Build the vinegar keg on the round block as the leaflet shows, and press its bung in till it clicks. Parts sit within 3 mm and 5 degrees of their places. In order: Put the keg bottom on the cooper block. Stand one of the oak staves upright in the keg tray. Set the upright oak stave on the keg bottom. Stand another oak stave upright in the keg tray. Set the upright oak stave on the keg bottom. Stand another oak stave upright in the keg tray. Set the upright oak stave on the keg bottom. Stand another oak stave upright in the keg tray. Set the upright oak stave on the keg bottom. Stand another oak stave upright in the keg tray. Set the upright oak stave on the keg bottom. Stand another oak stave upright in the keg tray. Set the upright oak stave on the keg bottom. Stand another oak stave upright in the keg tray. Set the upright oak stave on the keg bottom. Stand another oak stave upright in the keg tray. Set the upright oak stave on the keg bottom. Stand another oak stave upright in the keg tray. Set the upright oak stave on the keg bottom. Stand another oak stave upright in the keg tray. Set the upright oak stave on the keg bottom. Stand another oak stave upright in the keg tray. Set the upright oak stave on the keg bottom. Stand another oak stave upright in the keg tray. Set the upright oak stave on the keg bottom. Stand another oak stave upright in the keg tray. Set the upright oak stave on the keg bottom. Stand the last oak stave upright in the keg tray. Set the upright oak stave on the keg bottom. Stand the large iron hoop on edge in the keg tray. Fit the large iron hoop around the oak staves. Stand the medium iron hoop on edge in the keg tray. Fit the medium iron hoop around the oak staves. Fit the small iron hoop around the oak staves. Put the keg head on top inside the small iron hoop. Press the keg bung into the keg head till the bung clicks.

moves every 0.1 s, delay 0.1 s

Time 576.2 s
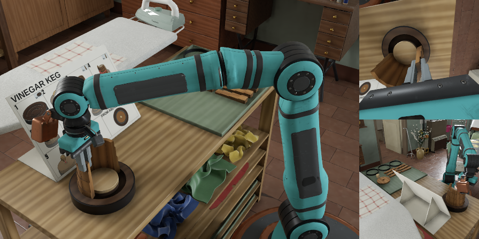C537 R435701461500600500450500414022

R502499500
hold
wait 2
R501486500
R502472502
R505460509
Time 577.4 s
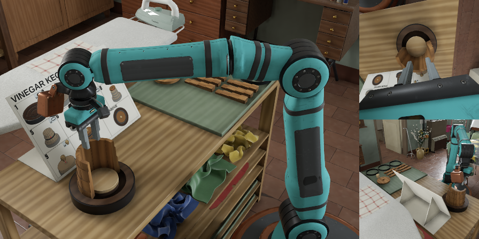C537 R441686473502600499449500414035

R534491576498501497500
R534492576499501496500
R535493577499501497500
R535494577499501497500
R535496577499501497500
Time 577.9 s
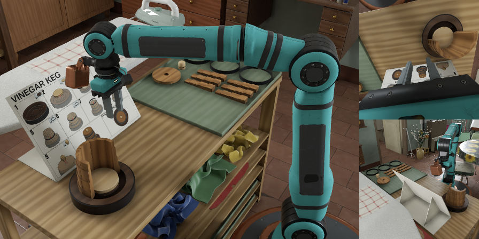C537 R454683504506600495448499415035

R535497577499501497500
R535498577499501496500
R535498577499501496500
R535499577499501496500
R534499577499501497500
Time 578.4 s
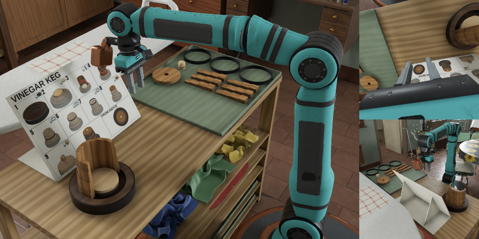C537 R468682534510599492446499416035

R534500578499501497500
R534500578499501497500
R535501577499501496500
R535504577499501496500
R534511576499501496500
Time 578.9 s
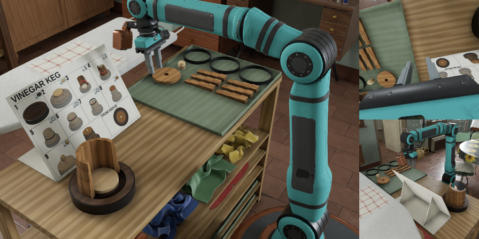C537 R482682566514598490445499417035

R533518575499501497500
R532527572499501497500
R530535569499501497500
R528543565499501497500
R527549561499501497500
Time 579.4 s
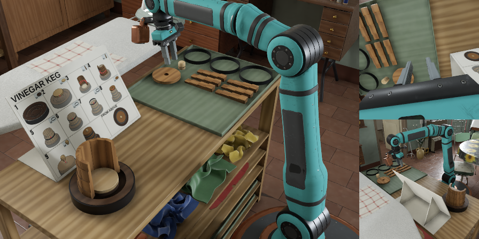C537 R495692595518597487443499418035

R526552559500500497500
R526553558500500497500
R524550554500500497500
R521546548
R516535537500500498500
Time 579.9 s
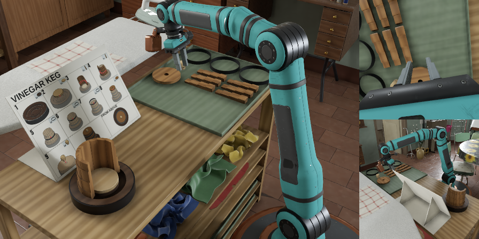C537 R506712618521597485443500418035

R512525525
R507515515500500499500
R504507508
R502503504
hold
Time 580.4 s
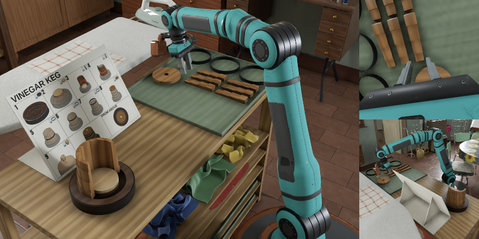C537 R510721628523596484442500418035

hold
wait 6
R499498497
hold
hold
hold
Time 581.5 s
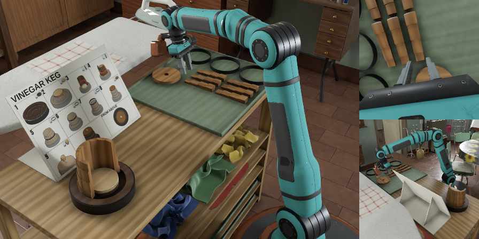C537 R509722628523596484443500418035

hold
R503506496
R506514494
R507520493
R505522494500499500500
R503521496
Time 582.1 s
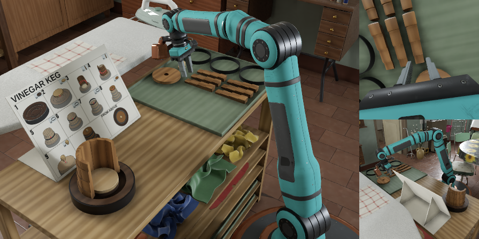C537 R511725626523596484442500418035

R501519498
R501513499
hold
hold
hold
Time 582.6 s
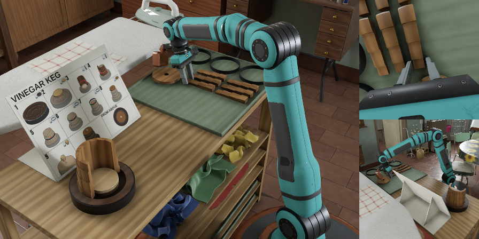C537 R511733626523596484443500418035

R500498498500500500479
hold
hold
hold
hold
hold
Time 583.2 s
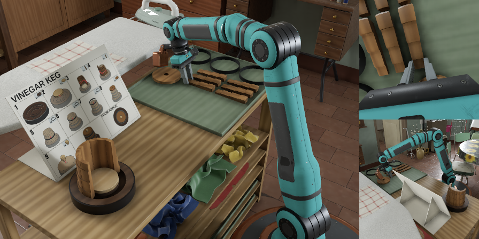C537 R511733626523596484443500418025

R500485499
R500471499501500501500
R499455496502500503500
R498448491504500506500
R497450482506499511500
R496457475509499516500
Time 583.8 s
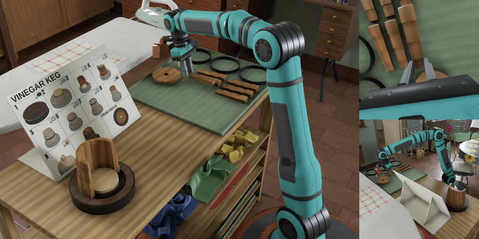C537 R511722625520597486443500418025

R497466469511498520500
R498471466513498522500
R499474464513498522500
R500476464513498522500
R502477463513499523500
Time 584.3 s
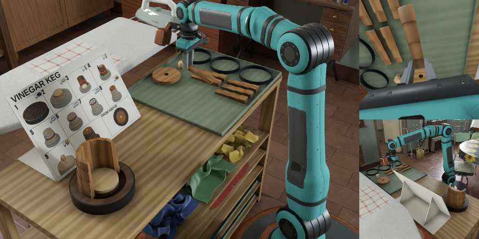C537 R510708614495600501446498416025

R504478462513499523500
R506478461513499523500
R507479461513498522500
R508481460513498522500
R510482460513498522500
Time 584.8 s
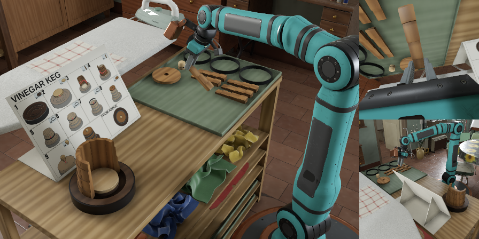C537 R511699599464592519448497415025

R511484459513498522500
R513485458513498522500
R514487458512498522500
R515488457512498522500
R515490457512498522500
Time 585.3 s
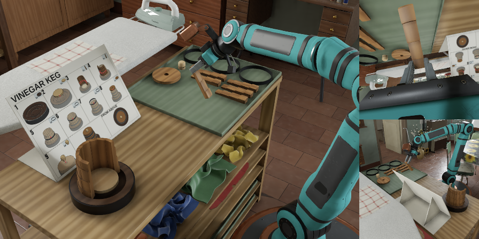C537 R515693582438572532452498413025

R516492457513498522500
R516496457513498522500
R517500458513499521500
R516511464511499519500
R513522471509499515500
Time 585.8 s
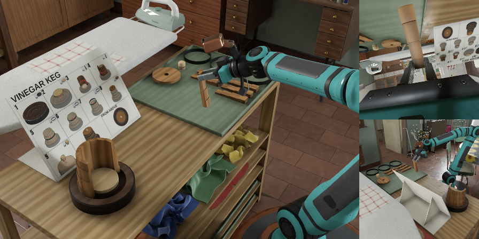C537 R521691565419543541455499411025

R508529483505500510500
R504530491
R502522497
hold
hold
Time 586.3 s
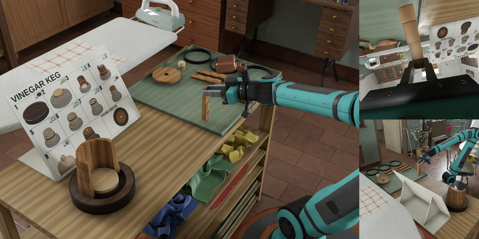C537 R524701557414527543455500411025

hold
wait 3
R500499501
hold
hold
hold
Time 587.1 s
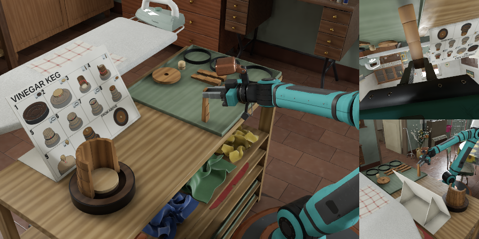C537 R524702557414528543455500411025

R501499500
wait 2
R501503500
R501506500
R501506500
R501504500500500500523
hold
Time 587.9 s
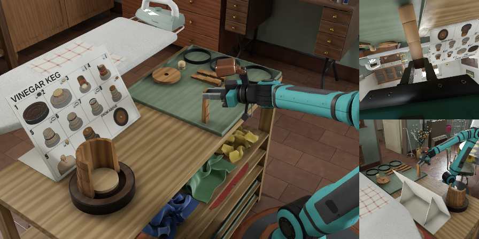C537 R524703557414528543455500411025

hold
hold
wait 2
R500499499502494494500
R500500499505487488500
R499501499508478479500
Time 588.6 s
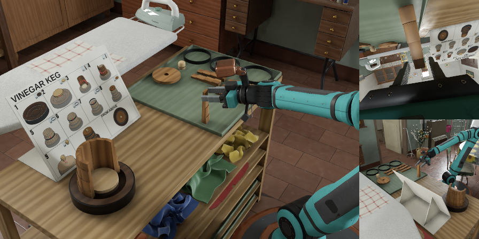C537 R524704557414528542456501410048

R500502500510472472500
R500502500510468467500
R502502500511466465500
R502502500511465464500
R502502500512464463500
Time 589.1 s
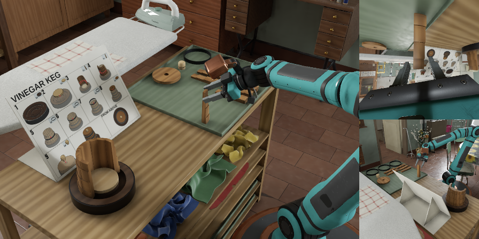C537 R523704557419556517496523403048

R502501500512464463500
R502501500512464463500
R502500500512464464500
R501500500512465464500
R501499500511467466500
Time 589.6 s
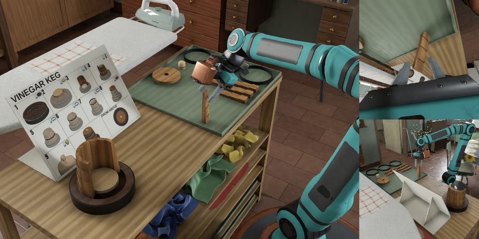C537 R524706557454589496555525420048

R500499500510470468500
R500498500508475474500
R500499500506481481500
R500498500504489489500
R501499500502495495460
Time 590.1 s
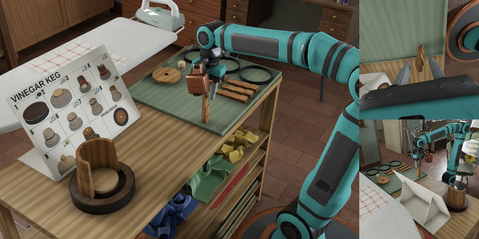C537 R524706557495600499587504451048

R501499499500498498460
R501499499500500500462
R500499499500500500500
hold
hold
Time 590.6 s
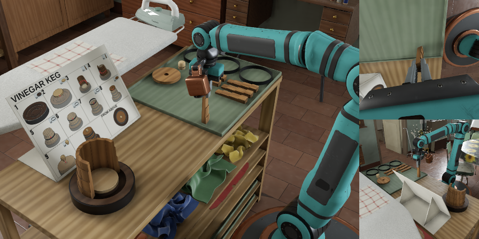C537 R524706558500600500589500455010

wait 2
R501487499
R501473498
R499455496500501500500
R494446491500503500500
R484452477500508500500
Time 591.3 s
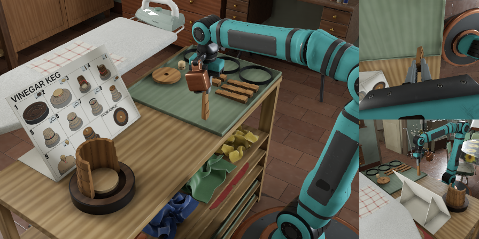C537 R524699557500600500589500455010

R473466463500513500500
R464481451500517500500
R460492446500519500500
R458497444499520501500
R458500443499520501500
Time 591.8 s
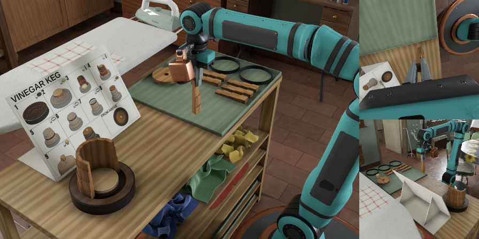C537 R513686543501600501580500440010

R458500443499521501500
R458500442499521501500
R458500442499521501500
R458500442499520501500
R457501443499520501500
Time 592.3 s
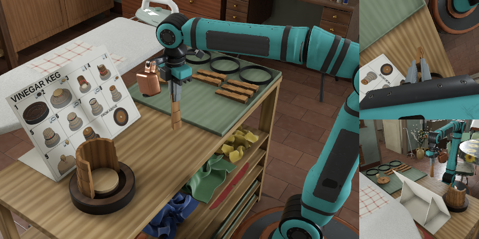C537 R496686521500600501560500420010

R457501443500520501500
R457500443500521501500
R458501442499521500500
R457500442499521501500
R458501443499520501500
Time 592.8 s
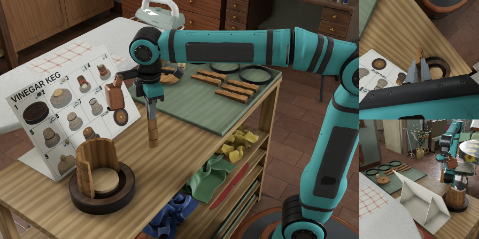C537 R478686498500600501534501406010

R457500443500520501500
R458501443499520500500
R459501445499520500500
R461502448499518500500
R466504456500514501500
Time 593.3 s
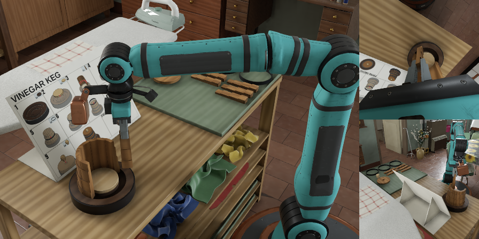C537 R460686476501600501507500400010

R472506465500510501500
R476509474
R479512479
R481512482499501500500
R483511484
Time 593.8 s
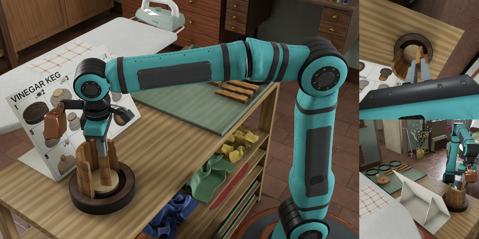C537 R448690461500600501493501400010

R489507489
R494504494
R499501498
hold
hold
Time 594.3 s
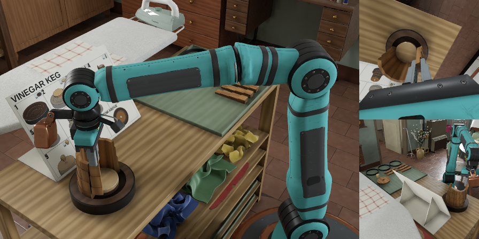C537 R443693457500600500492500400010

hold
hold
R502498500
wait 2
R501499501
R500501501
R500504502
R499505502
R499506502
